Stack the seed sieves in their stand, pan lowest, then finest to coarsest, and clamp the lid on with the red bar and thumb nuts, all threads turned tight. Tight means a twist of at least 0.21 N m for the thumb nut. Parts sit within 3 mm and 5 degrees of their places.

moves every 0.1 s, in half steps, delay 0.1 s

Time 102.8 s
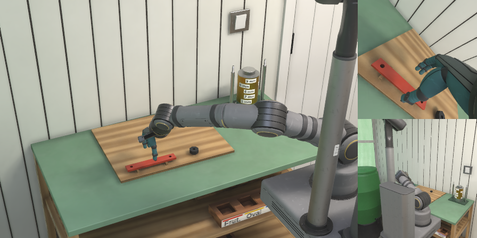C532 R474756613500600500459500591061t513503605i518577606m503576606e557691558

R502540502t500503500m500495500
R502542502t500503499i500498499m500497499
R502536502t500500499
R502522502t500506499i500498499m500497499
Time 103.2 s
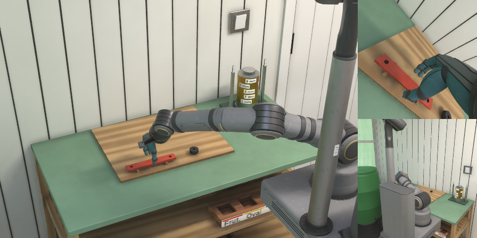C532 R474763613500600500459500591046t513510604i518568605m504568605e556694558

Rt500502500i500498500m500499500
Rt500505500i500496500m500498500
Rt500499501i500500501m500501501
hold
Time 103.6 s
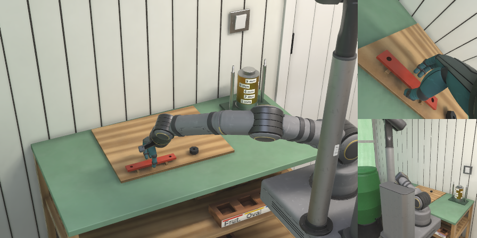C532 R474765613500600500459500591041t513513604i518566606m504566605e555695558

Rt500502500i500497500m500497500
Rt500509500i500491500m500491500
R502500500t500512500i500487500m500487500
R502502500t500511500i500487500m500488500
Rt500511500i500493500m500492500
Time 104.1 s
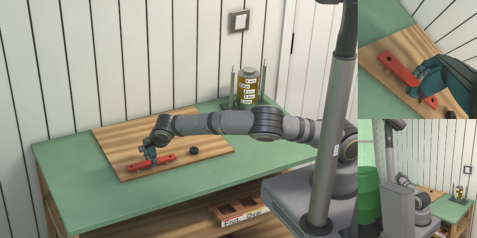C532 R474765613500600500459500591023t513521605i518556606m504556606e555695558

R502504502t500504499i500497499m500499499
Rt501512496i499493497m500497497
Rt502519493i499488495m500494496
R502500502t502520493
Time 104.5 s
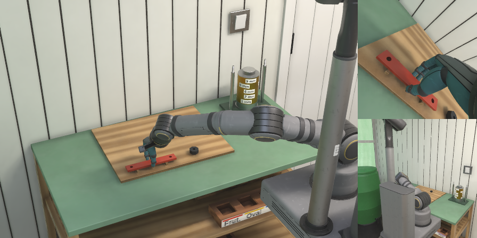C532 R474765613500600500459500591022t513521605i518555606m503555605e555695558

R502498502i500488496
R503494503
R510484510
R520472519t501519494
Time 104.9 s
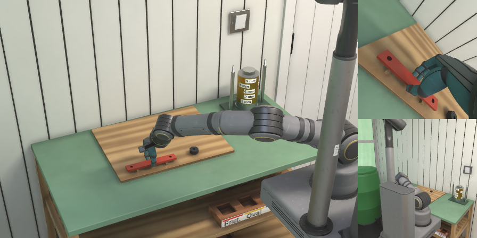C532 R474765613500600500459500591021t513522604i518555605m503555605e556694558

R537460537
R552450553
R566440570e530442511
R576436581e537438518
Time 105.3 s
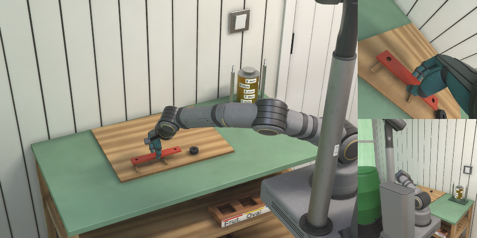C532 R481758620500600500459500591021t513522604i518555605m503555605e560686560

R584434584
R585436587
R585436587
R585436589
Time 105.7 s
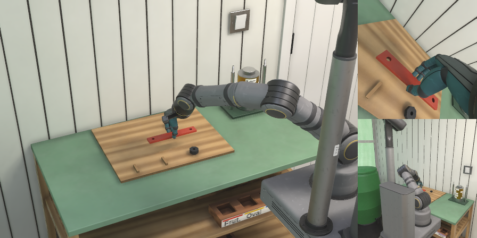C532 R497746636500600500459500591021t513522604i518555605m503555605e567675565

R587436589
R587438589
R585440587
R585440589
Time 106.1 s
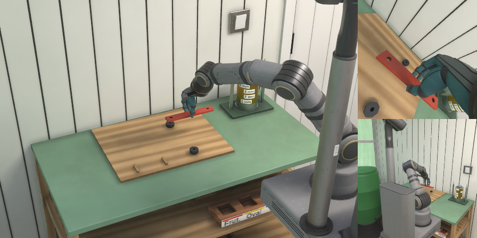C532 R510736650500600500459500591021t513522604i518555605m503555605e575666573

R587440589
R586440591500502500500
R586444591
R586446593
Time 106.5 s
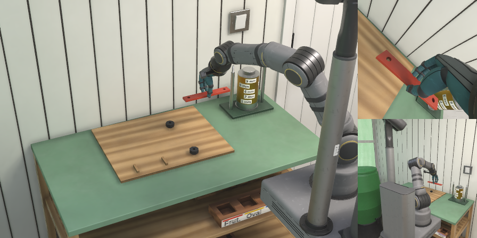C532 R524726665500600500459500591021t513522604i518555605m503555605e583662581

R585446595
R585448595
R585450595
R587456595e504514554
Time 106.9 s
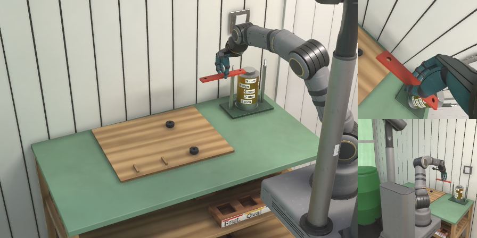C532 R539717682500600499460501592021t513522604i518555605m503555605e586662590

R587468597
R586484599
R578506593
R568526581
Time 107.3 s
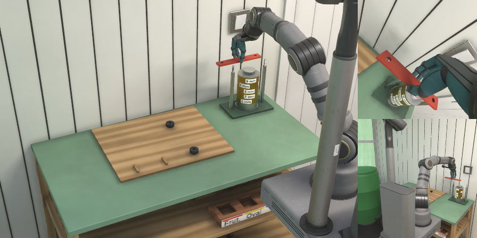C532 R556712701500600499460501592021t513522604i518555605m503555605e587666602

R548536560
R532536540
R516524520
hold
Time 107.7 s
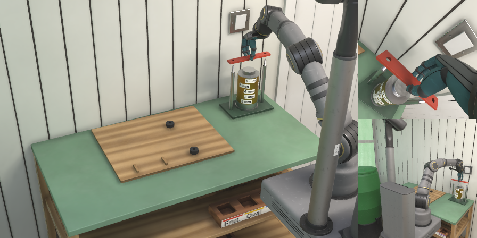C532 R562718709500600499460501591021t513522604i518555605m503555605e587670609

hold
hold
hold
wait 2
R500500500t503519494m500495499
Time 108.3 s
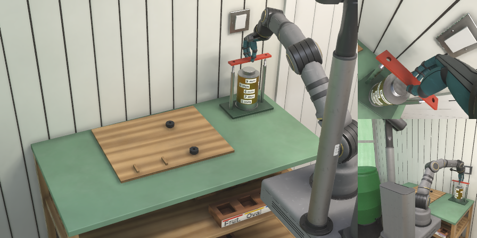C532 R562719709500600500460500592021t513522604i518555605m503555605e587670609

hold
hold
R500502500502502500500
R500504500502502502500
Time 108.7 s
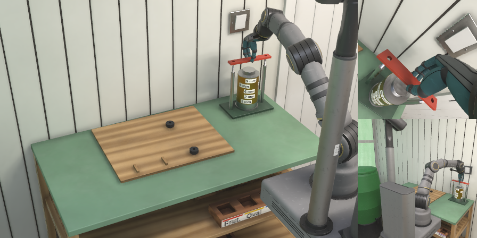C532 R562719709500600500460500592021t513522604i518555605m503556605e587670609

R500510500
R502516500
R502518500500502500500
R500514500
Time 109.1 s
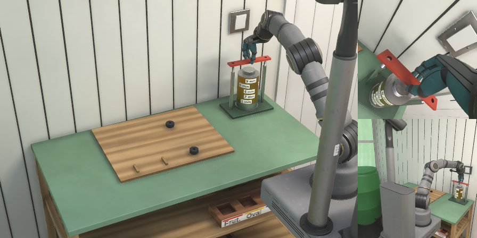C532 R562722709499600501461499592021t513522604i518555605m503556605e587670609

R500508500
hold
hold
hold
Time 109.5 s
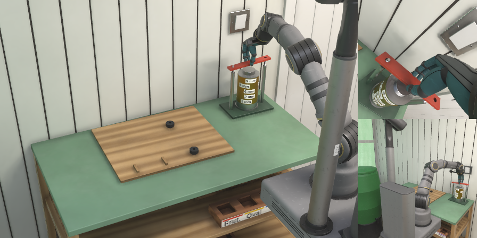C532 R562723709499600501461499592021t513522604i518555605m503556605e587670609

R502492500
R500482500
R500470500
R500466500
R502472500
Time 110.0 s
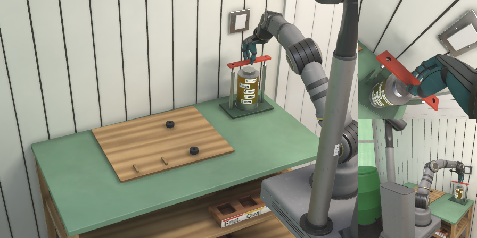C532 R562720709499600501461499592021t513522604i518555605m503556605e587670609

hold
hold
hold
hold
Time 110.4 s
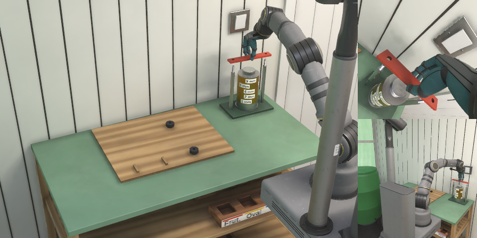C532 R562717709499600501461499592021t513522604i518555605m503556606e588670609

R502502500500498500500
R502504500500496500500
R502510500502496500500
R502516500
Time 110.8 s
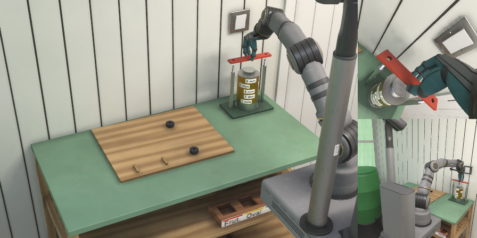C532 R562718709499600501460499591021t513522604i518555605m503556606e588670609

R500520500
R500522500
R500518500
R502514500t501519494m501494498
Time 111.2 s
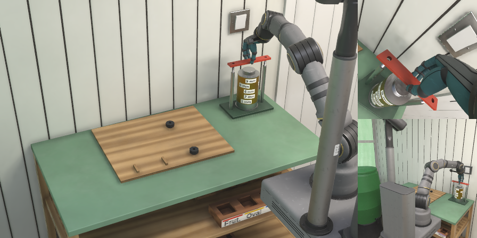C532 R562722709499600501459498591021t513522604i518555605m503556606e588670609

R502508500
hold
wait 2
R500504500
R502510502
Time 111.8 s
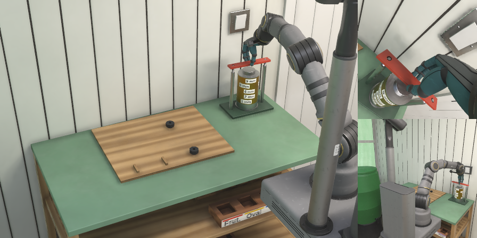C532 R562723709499600501459498591021t513522604i518555605m504556606e588670609

R502516502
R502518500
R500518500
R500514500
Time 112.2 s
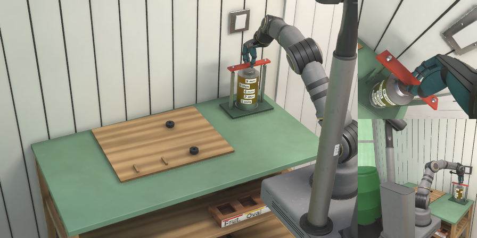C532 R562726709499600501460498591021t513522604i518555605m504556606e588670609

hold
R502502500
hold
hold
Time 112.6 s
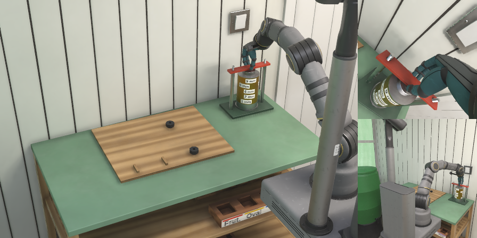C532 R562727709499600501459498591021t513522604i518555605m504556606e587670609

R500500500t501514496i499491497m500495498
Rt500505499i500497499m500498499
Rt500499500i500501500m500501500
R502496500t500499500i500501500m500501500
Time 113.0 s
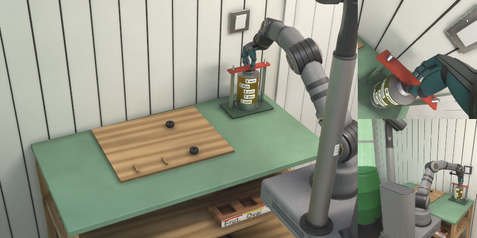C532 R562727709499600501459498591023t513520604i518556605m504556606e587670609

R502486498498500500500t500499500i500502500m500502500
R502472492t500498500i500502500m500503500
R499456477t500495500i500506500m500506500
R494448456498500500500t500490500i500511500m500510500
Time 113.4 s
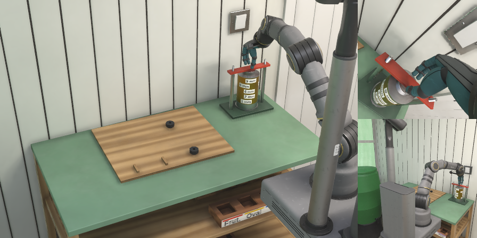C532 R562722707499600501459499591032t513517604i518561605m504561606e588669608

R489448428t500492500e509460434
R480458405
R468480395
R457504392
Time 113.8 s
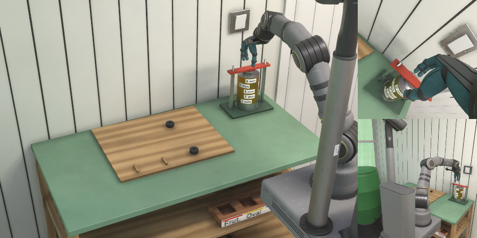C532 R559716693499600501459499591045t513510604i518568605m504568606e591662595

R443530397
R435546404
R430556411
R429560413
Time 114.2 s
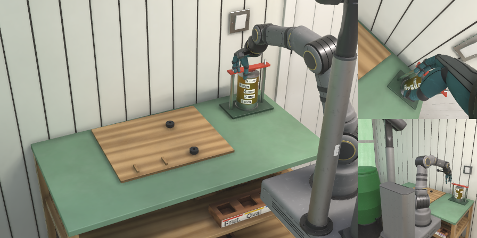C532 R547724674500600500460499591046t513510604i518568605m504568606e595658584

R427562414
R427562414e469506462
R429562414e460510460
R428562416e454516457
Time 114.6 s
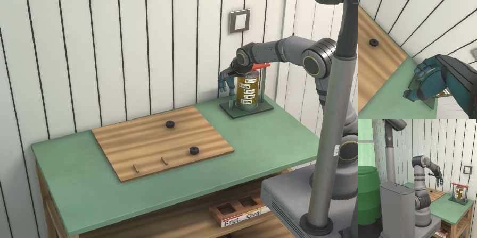C532 R534735659500600500460500591046t513510604i518568605m504568606e590658578

R428562416e452520457
R428562416e448526456
R428562416500500500500e447530453
R430564419
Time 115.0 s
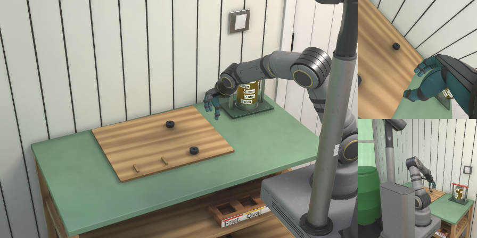C532 R521746644500600500460500592046t513510604i518568605m504568606e582662570

R435560424
R443554432
R456544447
R469534462
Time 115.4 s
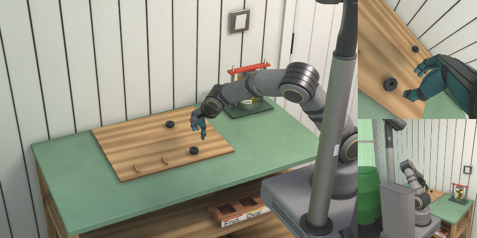C532 R511755632500600500460500592046t513510604i518568605m504568606e574669563

R482520480
hold
R500502500
hold
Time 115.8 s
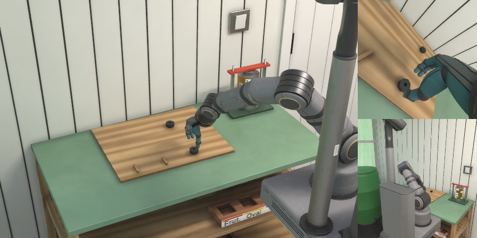C532 R510757631500600500460500591046t513510604i518568605m504568606e572671561

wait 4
R501498504
hold
hold
hold
R504504501
R504512501500498500500
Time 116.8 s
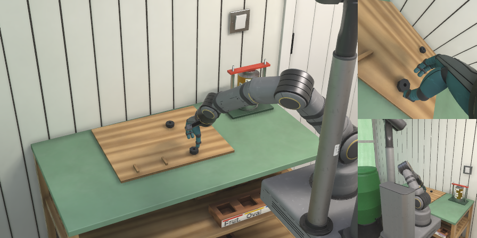C532 R510757631500600500460500591046t513510604i518568605m504568606e572671561

R504528501
R502540502
R502542502
R502536502
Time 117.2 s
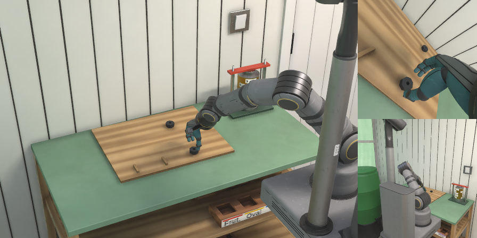C532 R510763631500600500459500591046t513510604i518568605m504568606e569673562

hold
hold
hold
R502500500
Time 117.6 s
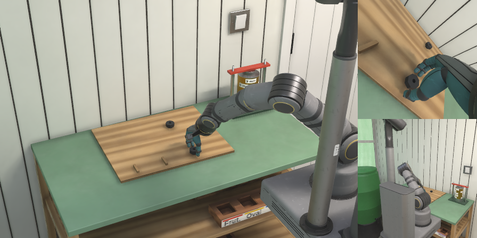C532 R510766631500600500459500591046t513510604i518568605m504568606e568674562

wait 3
R502500502t500506500i500494500m500494500
Rt500512500i500489500m500488500
R502502502t500512500i500488500m500487500
Rt500511500i500488500m500487500
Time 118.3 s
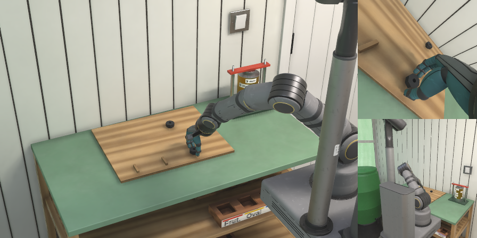C532 R510766631500600500459500591027t513519605i518559606m504558606e568674562

R502502502t500501500i500497500m500499499
R502504500t501507498i499496498m500499498
R502504500t501515495i499492497m500497497
R502500500t502520494i499489496m500494498
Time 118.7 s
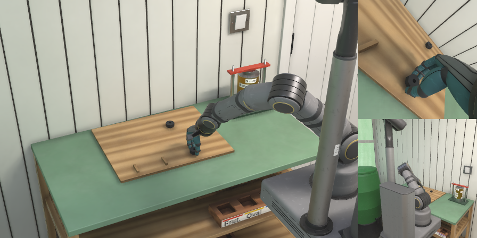C532 R510767631500600500459500591026t513519605i518557605m504557605e568674562

R502498502
R502494502i499487496m500493498
R502482502
R503470505t501513497i500491498m500496499
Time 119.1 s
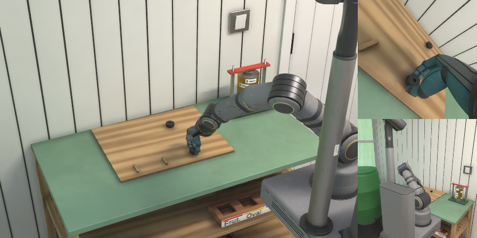C532 R510766631500600500459500591024t513520604i518557605m503556605e568674562

R508450512500498500500
R512432521500496500500
R522416540500488500500i499491498
R530408558498480500500
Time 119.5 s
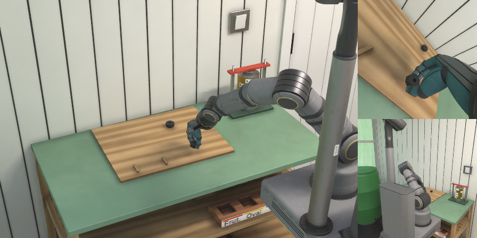C532 R511757633500600500457500590024t513520604i518558605m503556605e574668564

R542412579498470500500
R547416591500464500500
R550420597500460500500
R550418597500458500500
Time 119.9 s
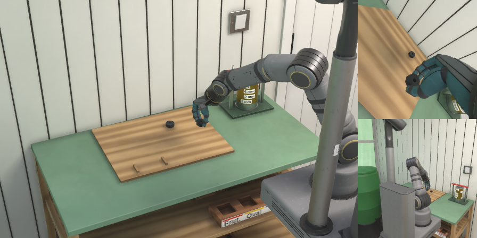C532 R518742646500600500442500581024t513520604i518558605m503556605e587660579

R552418600500458502500t500513497
R552420600500458502500
R553424602502458502500
R553426602502456500500t500515496i500490497
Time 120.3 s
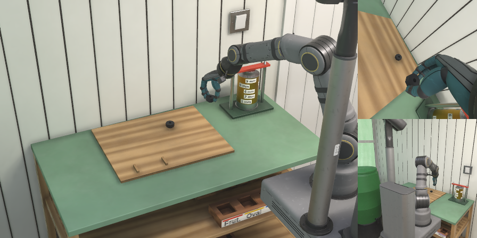C532 R526728663500600499424500564024t513520604i518558605m503556605e593659590

R555430604500456500500t501517496i500488497m500495498
R556436607500458500500t501519495i499487496m500494498
R558448609500462500500e483554597
R559462612500466500500m501494498
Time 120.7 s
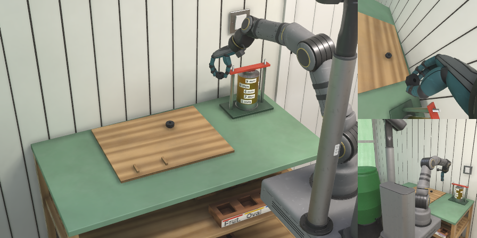C532 R537715684500600500408500540024t512521604i518557605m503556605e591665604

R555488602500474500500
R549510591500484500500
R539528566
R525532543502496502500
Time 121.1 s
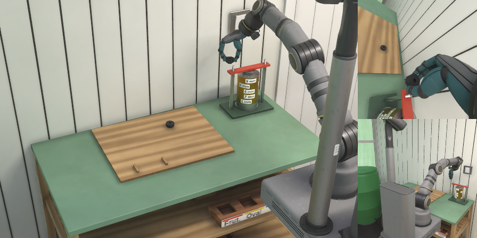C532 R545714699501600499404501529024t512520604i517557605m504556605e592678621

R512522521
R504510509502500500500t501512497i500491498m500496499
R501502504
hold
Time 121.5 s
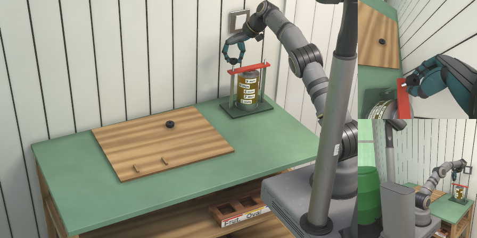C532 R547718703500600500404500528024t512520604i518558605m503556606e592681623

hold
hold
R502500498
R502504498500500502500
R502508498
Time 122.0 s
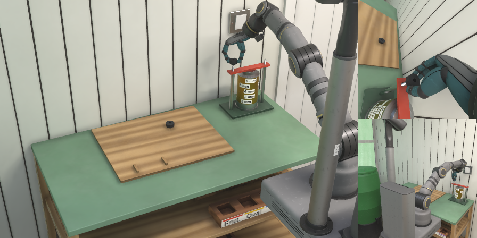C532 R547718703500600500404500528024t512520604i518558605m503556606e592680623

R502510500
R502512500
R500512500
R500514500
